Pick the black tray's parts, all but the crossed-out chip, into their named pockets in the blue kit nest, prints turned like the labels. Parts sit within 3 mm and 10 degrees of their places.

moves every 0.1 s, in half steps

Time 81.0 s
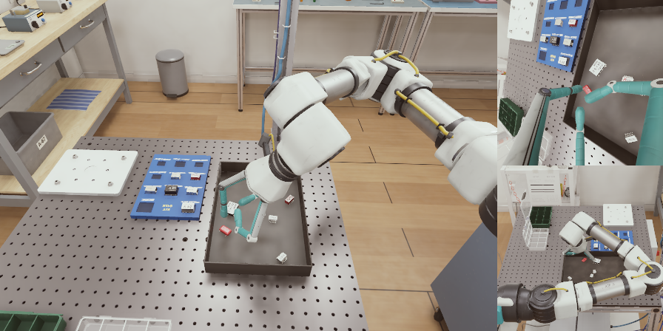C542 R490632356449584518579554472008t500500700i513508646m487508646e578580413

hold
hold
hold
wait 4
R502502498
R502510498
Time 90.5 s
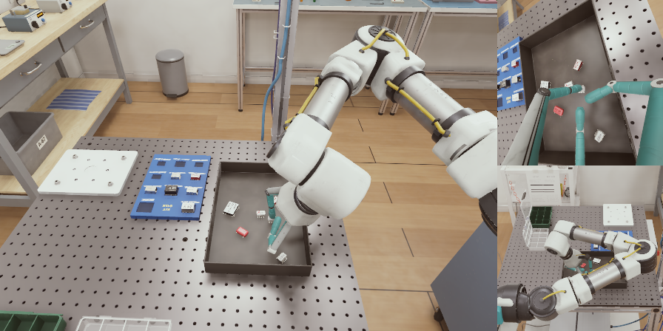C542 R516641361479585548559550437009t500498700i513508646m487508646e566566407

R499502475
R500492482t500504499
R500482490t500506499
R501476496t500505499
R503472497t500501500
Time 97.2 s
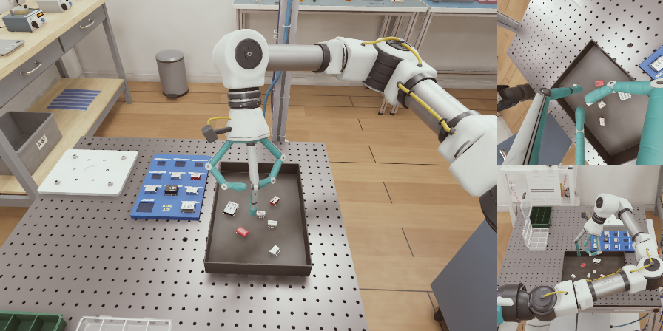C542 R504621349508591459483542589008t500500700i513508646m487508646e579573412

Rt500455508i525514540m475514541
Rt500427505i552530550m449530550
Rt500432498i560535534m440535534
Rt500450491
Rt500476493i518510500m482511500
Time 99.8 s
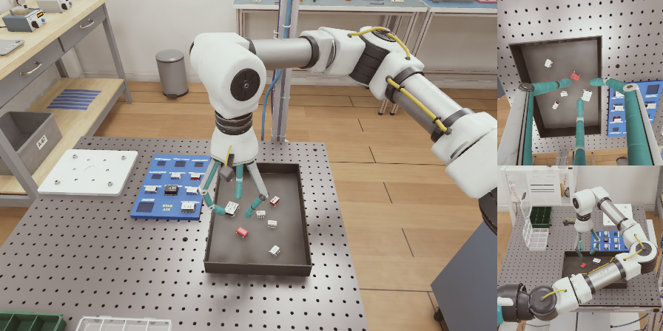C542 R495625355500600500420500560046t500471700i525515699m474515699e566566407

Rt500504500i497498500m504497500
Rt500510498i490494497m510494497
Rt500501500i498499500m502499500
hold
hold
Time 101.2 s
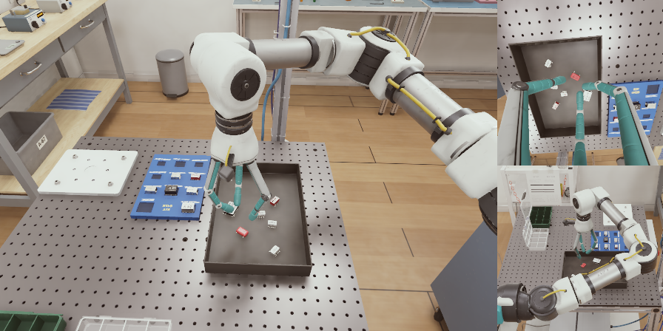C542 R495625355500600500420500560029t500460700i509506699m490505699e566566407

R502506498
R502516498
R504530499
R504540499500498500500
R502550498
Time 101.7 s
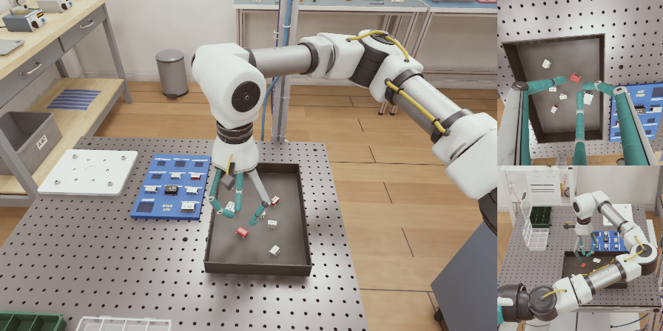C542 R495629355500600500420500560029t500460700i509506699m490505699e566568407

R502556500
R502556498
R502550498e507512506
R502536498
R500518498
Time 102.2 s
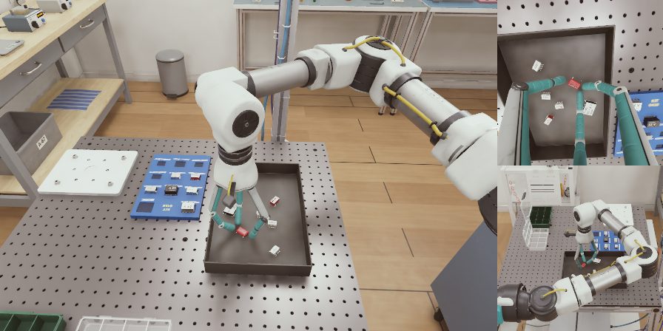C542 R495642356500600500419500559029t500460700i509506699m490505699e567571408

R503506497
hold
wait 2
Rt500504500i498499500m502499500
hold
Rt500504500
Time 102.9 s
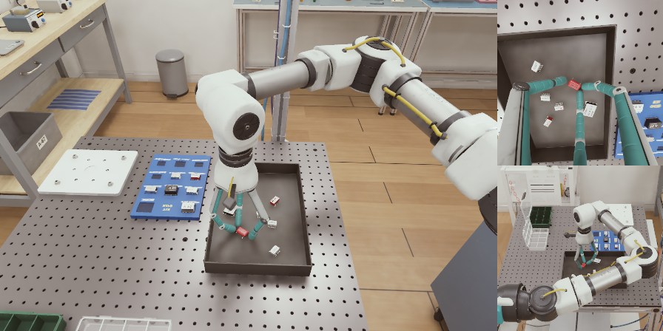C542 R496642355500600500419500559024t500463700i508505699m492505699e567571408

Rt500504500
Rt500504500
Rt500504500
hold
Rt500503499
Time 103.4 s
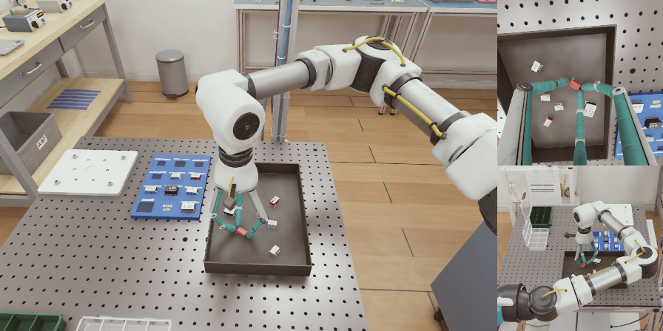C542 R496642355500600500419500559021t500468700i508505699m492505699e567571408

Rt500504499
Ri500499500m501499500
Ri500498500m501498500
Rt500502500i500497500m501497500
Ri500496500m500497500
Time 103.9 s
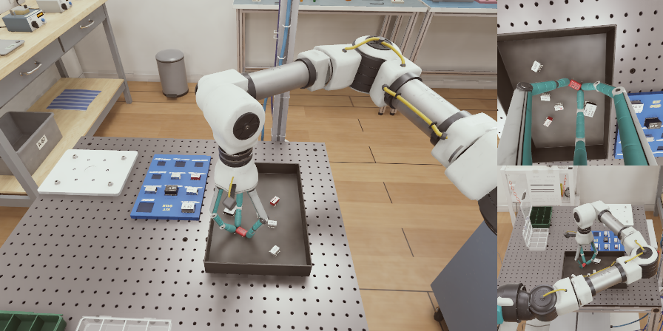C542 R496642355500600500419500559020t500469699i508505700m493505700e567571408

R500496498t500501501m500497500
R500490498i499497500
R502482498
R502466500501504504500
R499450506502512509500
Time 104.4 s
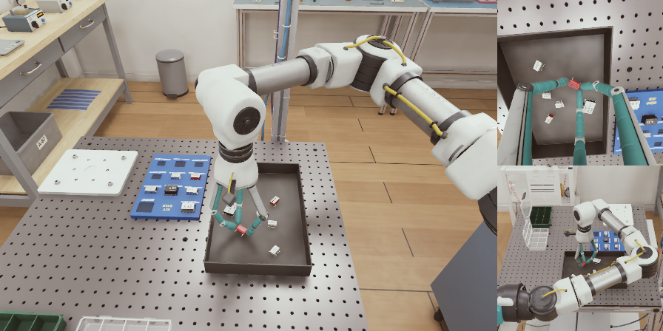C542 R495639356499600500420499560020t500467701i508503700m492503700e567570408

R492440517506528518500
R484438529508548528500
R474450544508568539500
R468466554504584546500
R462482561497590544500
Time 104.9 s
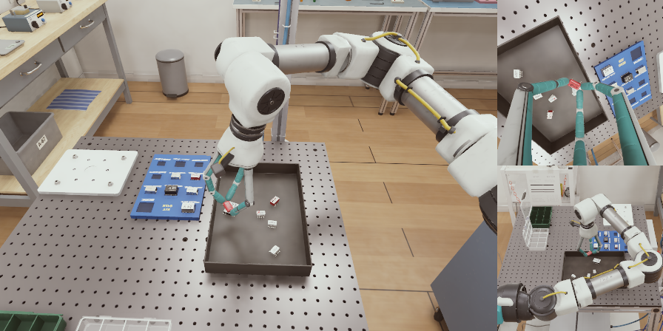C542 R490629364479597509450482585020t500467701i508503700m492503700e574570411

R458492563489592541500e540514513
R456498564481592533500e527508508
R455498566474592527500
R453498566469592522500
R453498568468592518500
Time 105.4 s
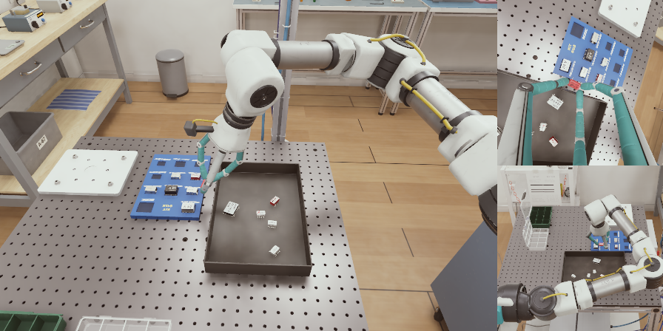C542 R477628380465592516528494596020t500467701i508503700m492503700e579572412

R453498568466590515500
R451496567466590513500
R451494567466592505500
R448496569464592496500e445486478
R447502568462594486500e421480469
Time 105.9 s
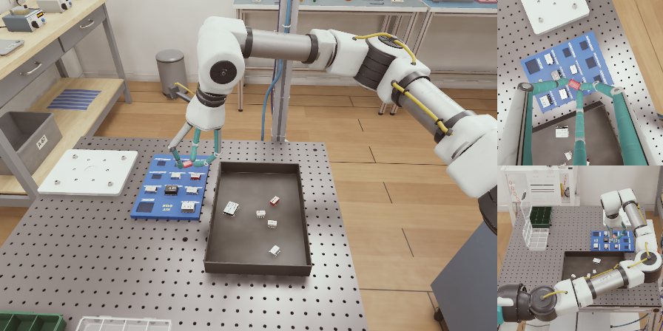C542 R467628396473595513583516553020t500467701i508503700m492503700e573571410

R445510568464592476500e401478454
R450520561467584471500
R458528552476570470500
R472534535485548476500
R486532519493528486500
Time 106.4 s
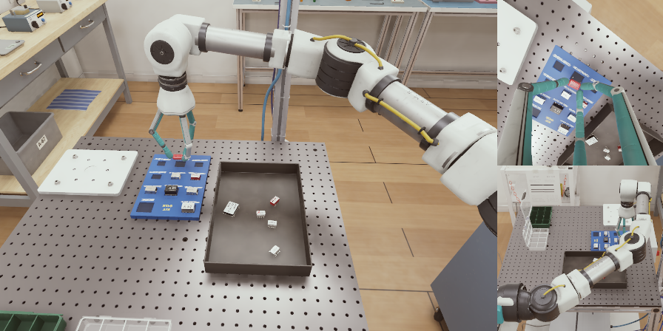C542 R459634406497600501600503502020t500467701i508503700m492503700e551568399

R496526507497512493500
R502518502
hold
hold
hold
hold
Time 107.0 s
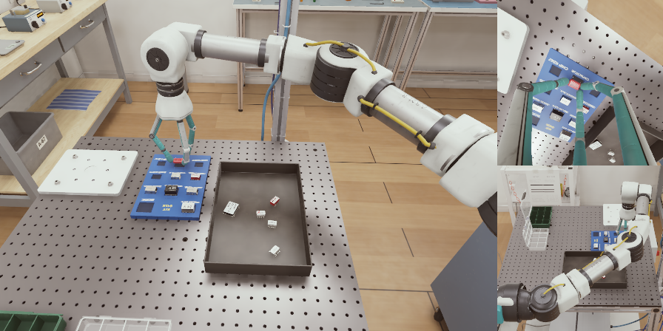C542 R458638408500600500600500497020t500467701i508503700m492503700e548570397

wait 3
R505500497
R507502495
R507506495
R505508497
R503508497
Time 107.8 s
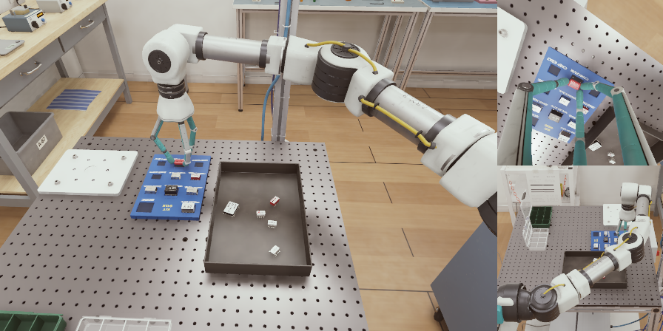C542 R459639407500600500600500497020t500467701i508503700m492503700e548571398

R502508498
hold
hold
Rt500501499i500501499m500502499
Rt500500499m500503499
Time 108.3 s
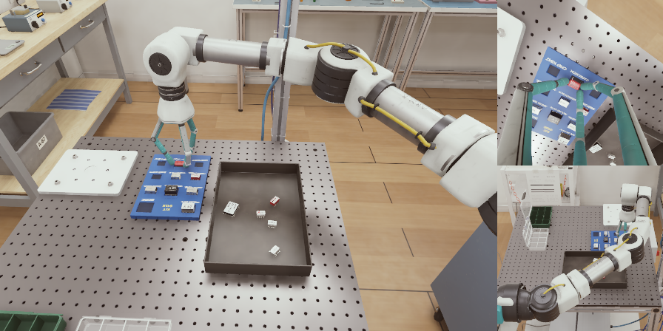C542 R459641407500600500600500497020t500467700i507504700m492504699e548571398

Ri500501500
Rt500496500i502501500m498502500
Rt500495501m496501501
Rt500495501i502500500
Rt500495501i503501500m496500501
Rm496500500
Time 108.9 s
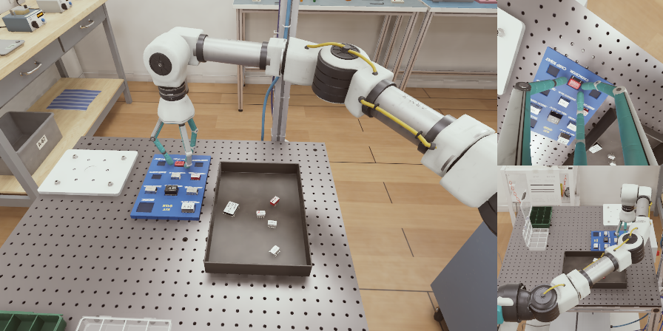C542 R459641408500600500600500497028t500462701i509505699m489507700e548571398

Rt500497500
Rt500498499i501501500
Rm501500500
R503498497t500498499m503500500
Rt500498500m503501500
Rm503501500
hold
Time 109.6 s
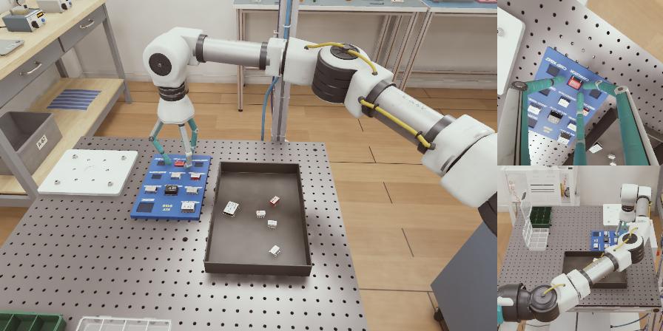C542 R459641407500600500600500497032t500458700i511506699m489507699e548571398

Ri500500501
Ri499500501
R502496498m500500501
R502490498i499500500m499499500
R503480497
R508466491503500505500t500501500
R516456485506500511500m499500500
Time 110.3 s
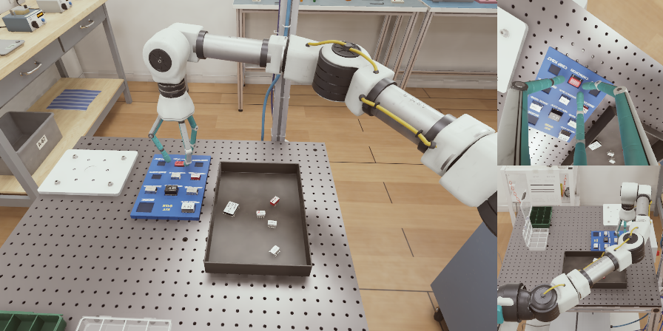C542 R459637407499600501600501497031t500458700i510506700m489506699e549570398

R534456475511502523500t500502500
R551464462516502532500
R573474444519504537500
R591484427520504539500
R602494414516504532500
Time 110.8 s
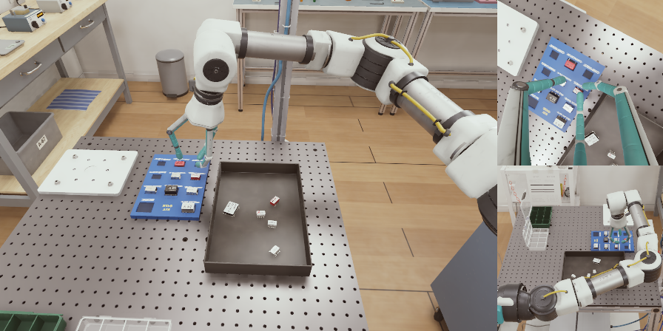C542 R469631400477596513597524496031t500459700i510506700m489506699e572571410

R608498408510504522500
R608498408503504513500
R607500410499504504500
R607500410496504499500
R605498412495506493500
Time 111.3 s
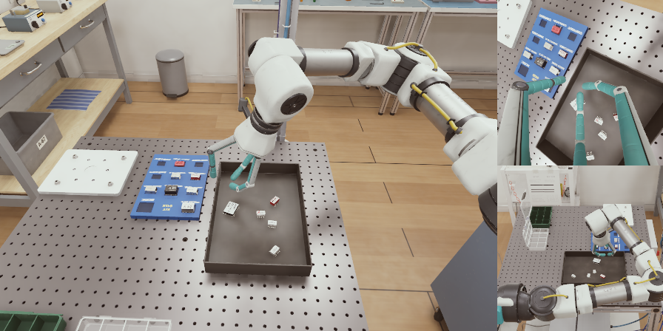C542 R493631379466592518593535493031t500459700i510506700m489506699e590577415

R602498414491506486500
R600498415485506474500
R590498423477504462500
R576498432475504456500
R556498449477502456500
